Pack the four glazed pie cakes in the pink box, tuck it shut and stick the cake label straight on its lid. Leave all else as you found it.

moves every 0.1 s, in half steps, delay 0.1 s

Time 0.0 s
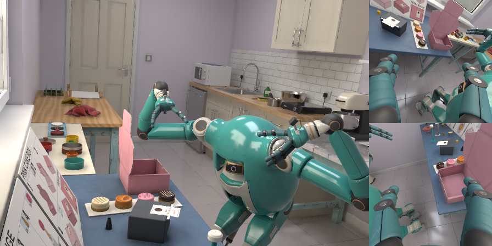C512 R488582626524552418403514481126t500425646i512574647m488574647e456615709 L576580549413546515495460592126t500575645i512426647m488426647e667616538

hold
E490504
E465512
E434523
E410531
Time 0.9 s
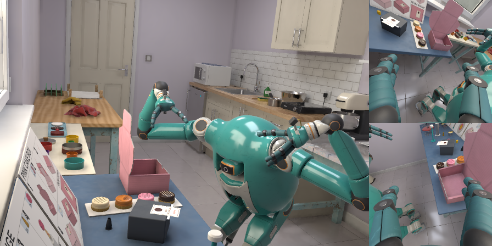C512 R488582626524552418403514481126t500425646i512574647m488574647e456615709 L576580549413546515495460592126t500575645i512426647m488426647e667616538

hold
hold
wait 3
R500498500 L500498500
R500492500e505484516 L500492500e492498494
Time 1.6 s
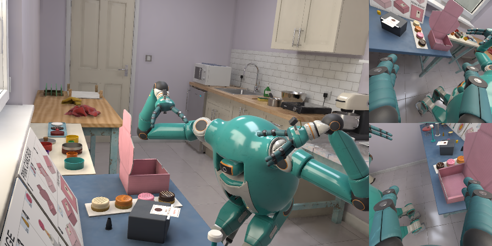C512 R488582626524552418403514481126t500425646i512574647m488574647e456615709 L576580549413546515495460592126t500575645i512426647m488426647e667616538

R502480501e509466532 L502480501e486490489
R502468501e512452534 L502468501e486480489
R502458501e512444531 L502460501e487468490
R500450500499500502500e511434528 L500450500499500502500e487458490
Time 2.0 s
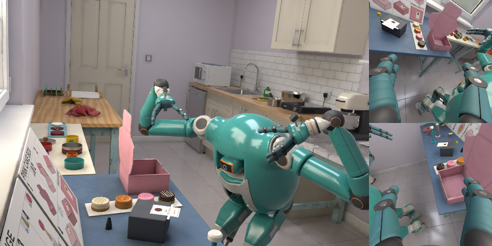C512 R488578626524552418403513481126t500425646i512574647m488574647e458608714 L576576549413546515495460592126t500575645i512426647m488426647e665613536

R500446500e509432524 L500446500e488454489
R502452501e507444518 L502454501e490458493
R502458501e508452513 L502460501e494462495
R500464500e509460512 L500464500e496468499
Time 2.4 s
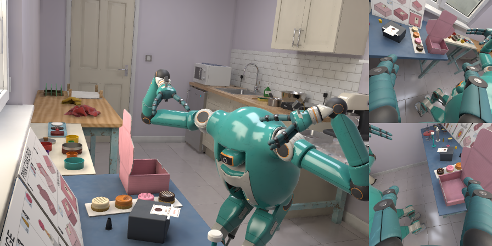C512 R488567626523552417403512481126t500425646i512574647m488574647e460594719 L576566549412546515495461592126t500575645i512426647m488426647e662604534

R500458500e510452513 L500458500e496460499
R502454501499500502500e510448513 L500454503e497458500
R502450501e511444516 L502452501e497454500
R502452501e512446514 L502454501499500502500e499456502
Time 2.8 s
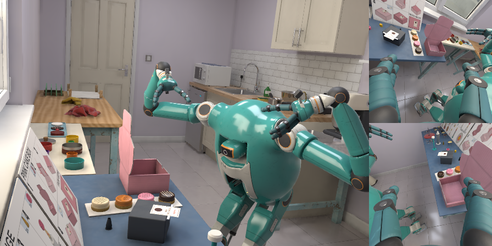C512 R488557626523551417403512480126t500425646i512574647m488574647e462584722 L576556549412546515495461592126t500575645i512426647m488426647e661596534

R502458501e512452514 L502458501e500460503
R502460501e512454511 L502460501e500462503
R500458500e513454512 L502460501e499460504
R500458500e515450513 L500458500e502458507
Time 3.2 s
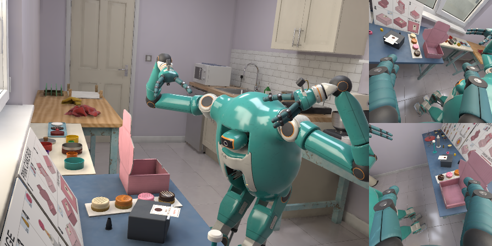C512 R489547627523551417403512480126t500425646i512574647m488574647e464572724 L577546549412545515496461592126t500575645i512426647m488426647e661587534

R502458501e517450515 L500458500e504456508
R502462501e518452516 L500462500e506460509
R498466499e519454514 L498466499e504462511
R497474498e520460513 L497474498501500498500e505466514
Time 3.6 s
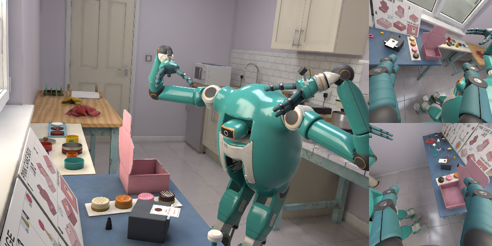C512 R489538627523551417403512480126t500425646i512574647m488574647e468561727 L577537549412545515496461592126t500575645i512426647m488426647e662577536

R495486496501500498500e519470511 L496486495e507476515
R494500495502500497500e512484507 L495500494502498497500e501490508
R496508495
L498500499
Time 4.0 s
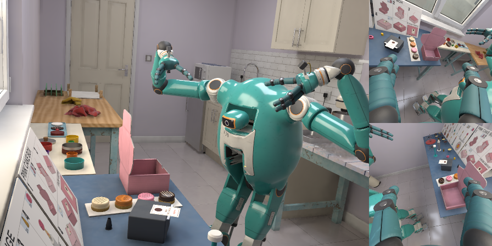C512 R488535626524552418403513480126t500425646i512574647m488574647e472555729 L576534549413546516495460592126t500575645i512426647m488426647e663573538

hold
hold
hold
B500502496
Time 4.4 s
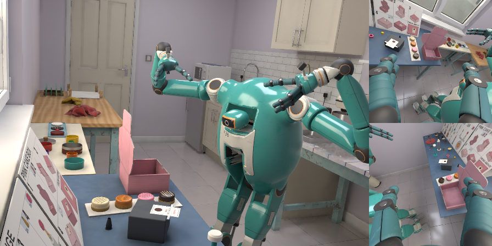C512 R488536626524552418403514480126t500425646i512574647m488574647e472555729 L576534548413546515495460591126t500575645i512426647m488426647e662573538

B502508486
B504515474
B505522463
B507528454
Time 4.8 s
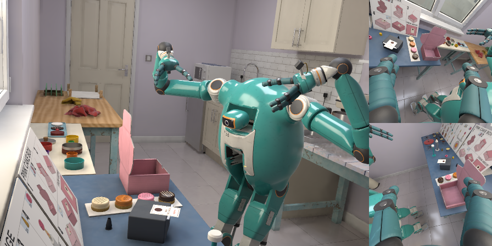C512 R488536628521551417402514484126t500425646i512574647m488574647e476555731 L573534547413546518498460592126t500575645i512426647m488426647e659573533

R501498498 B508531448
B509533445
B509533444
B508531446
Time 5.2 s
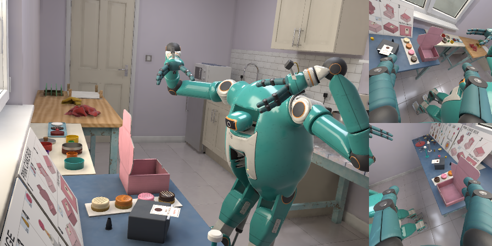C512 R490535631508552415401513499126t500425646i512574647m488574647e494555735 L562534538417546531512460591126t500575645i512426647m488426647e645573511

B507528451
B506524459
B505518469
B503511481
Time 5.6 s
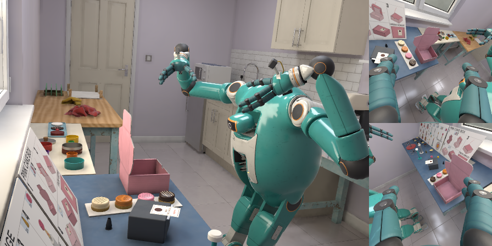C512 R493535634495552414402513514126t500425646i512574647m488574647e512555737 L550534531423546543525460588126t500575645i512426647m488426647e628573493

hold
hold
R498502506t500501500i500499500m500499500 L497502505499500498500t500499500i500501500m500501500 B500500500
R488516505504502499500t500509500i500491500m500491500 L478522504496496491500t500491500i500509500m500509500
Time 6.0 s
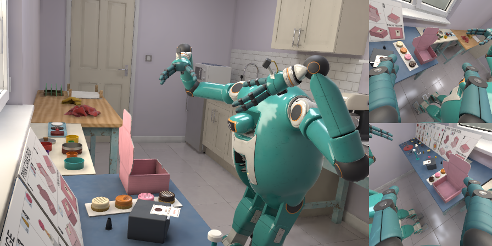C512 R494535634492552415402513517126t500425646i512574647m488574647e516555737 L547534530424546546528460587126t500575645i512426647m488426647e624573489

R474534505510504501500t500512500i500488500m500488500 L455546505493494481500t500488500i500512500m500512500
R459554514516506500500t500511500i500489500m500489500 L439562513488492474500t500489500i500511500m500511500
R451566522518506501500t500508499i500490499m500490499 L432568521485490471500t500492500i500511500m500511500
R448566523520506501500t500506500i500489500m500489500 L436568522485490471500t500494500i500511500m500511500
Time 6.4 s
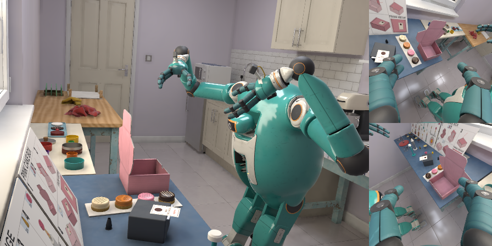C512 R488543636490558419403512521108t500437646i512562647m488562647e517556737 L539543532429558541520462590109t500564646i512438647m488438647e624566487

R451564520520506501500t500506500i500489500m500489500 L443568520486492474500t500494500i500511500m500511500e473424493
R454560517518506501500t500506500i500488500m500488500 L449564520490492477500t500494500i500511500m500511500e453446496
R456558517516506500500t500507500i500489500m500489500 L451562520490492477500t500493500i500504500m500504500e435470497
R456558519516508500500t500508500i500489500m500489500 L451562522490492477500t500492500i500504500m500504500e413494502
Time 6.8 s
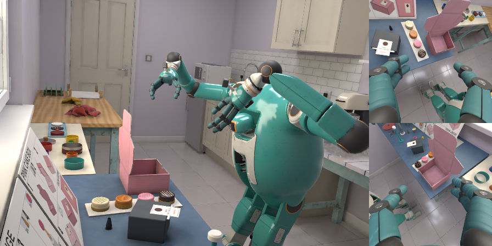C512 R478557641487569428404508526088t500444646i512549647m488549647e517557737 L526558536441575530507468594088t500556646i512451647m488451647e618550486

R451564520520508501500t500509500i500488500m500488500 L446570525488490476500i500500499m500500499e392516508
R447572519520508501500t500509500i500488500m500488500 L442580530487490472500t500498500i500506500m500506500
R447566519520506501500t500509500i500495500m500495500 L440582532485490469500i500501500m500501500
R454558519518506501500t500509500i500495500m500495500 L440582532485490469500t500499499i500502500m500502500
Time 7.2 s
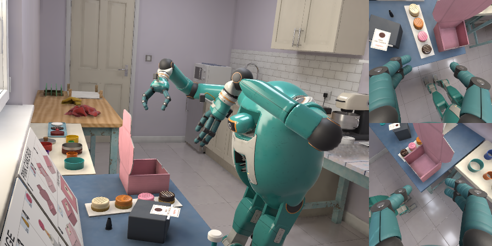C512 R467572646483578440405504532064t500454646i512535647m488535647e516559736 L515574541455587519495476597077t500549646i512454646m488454646e595552488

R467542514512506501500t500511500 L442582530485490471500t500488499i500508499m500508499
R481526507508504502500t500502499i500496499m500496499 L443584528485490471500t500497500i500499500m500499500
R493512502t500510498i500490498m500490498 L443584528485490471500
R498504501t500502500i500499500m500499500 L443584528485490471500t500504500
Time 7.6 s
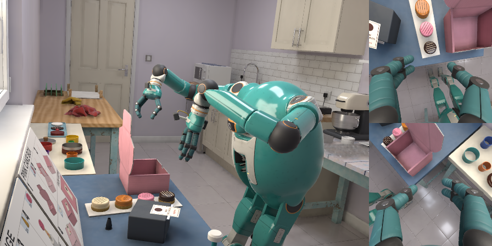C512 R459582649481583448407501536048t500465646i512530647m488530647e514561733 L503592547476597506484490598066t500542645i512459646m488459646e571559498

Rt500510498i500495499m500495499 L452588524488492476500
R500498500500500500500t500500501i500504501m500504501 L464590519491494481500
L481580509
L493562502499500498500
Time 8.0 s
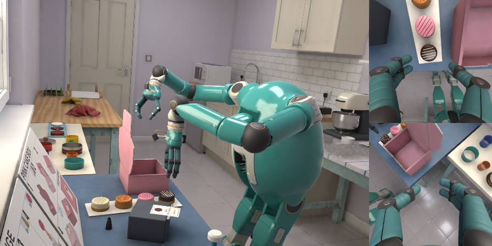C512 R459582650480584449407500536037t500472644i512526646m488526646e514561733 L492611552495600496477503597074t500546646i512455647m488455647e555565511

Ri500502500m500502500 L500534500
L500510500499500502500
hold
hold
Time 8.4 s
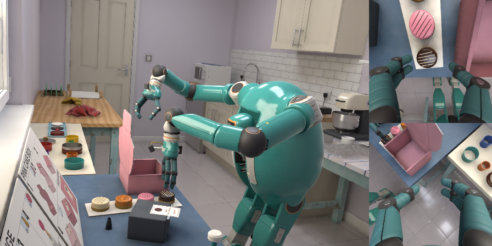C512 R459582649480584449407500536044t500469646i512529647m488529647e514561733 L492619553496600495477504597074t500546645i512455647m488455647e555568513

L506518491t500499500i500501500m500501500
L512534485502502501500
L509542488
L503540495
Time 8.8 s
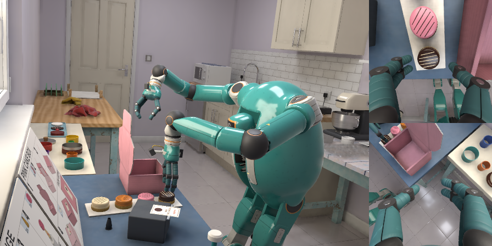C512 R459582649480584449407500536044t500469646i512530647m488530647e514561733 L493623551496600496477503597073t500546645i512455647m488455647e557570511

L502538501
L502534501
R500500500 L500520500
hold
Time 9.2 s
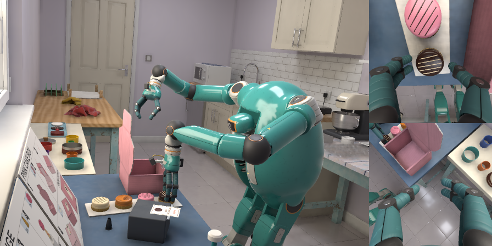C512 R459582649480584449407500536044t500469646i512530647m488530647e514561733 L493631551496600496478503597073t500546646i512456647m488456647e558574512

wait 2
L500500500t500496500i500504500m500504500
Lt500493500i500506500m500506500
Lt500496500i500503500m500503500
Lt500498500i500503500m500503500
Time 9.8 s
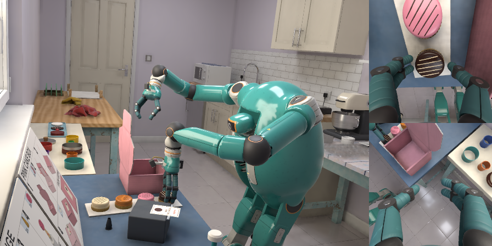C512 R459582649480584449407500536044t500469646i512530647m488530647e514561733 L493632551496600496477503597066t500542646i512459647m488459647e558574512

Lt500495500i500505500m500505500
hold
Lt500495500i500505500m500505500
hold
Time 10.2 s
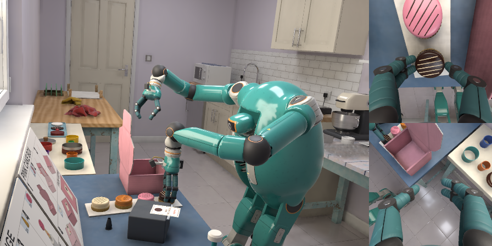C512 R459582649480584449407500536044t500469646i512530647m488530647e514561733 L493632551496600496477503597055t500536646i512464647m488464647e558574512

L500496500t500497500
L500472500t500496499i500503499m500503499
L499444504
L493424517500498500500i500503500
L489422532i500503500
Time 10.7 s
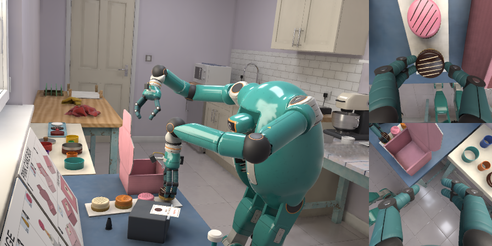C512 R459582649480584449407500536044t500469646i512530647m488530647e514561733 L493628551495600496477503597053t500535645i512465646m488465646e558571511

L481432555500496500500m500502500
L474448574500494500500
L469466587500492500500e446492564
L466482590500492500500
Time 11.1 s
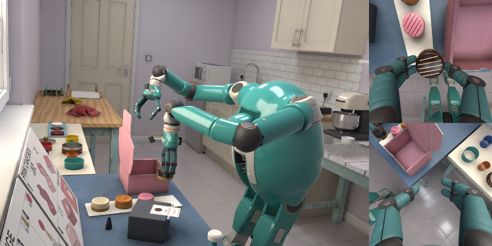C512 R459582649480584449407500536044t500469646i512530647m488530647e514561733 L490612562495600496474503597052t500535645i512465647m488466646e550565518

L462496589500494500500
L461502585500494500500
L469508570500494500500
L476508552
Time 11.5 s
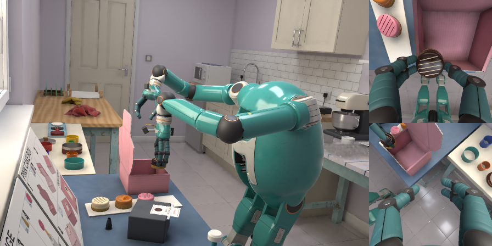C512 R459582649480584449407500536044t500469646i512530647m488530647e514561733 L483609579496600496470503595051t500535645i512466647m488466646e539563534

L486504527499498502500
L495500509m500502500
L500500500
hold
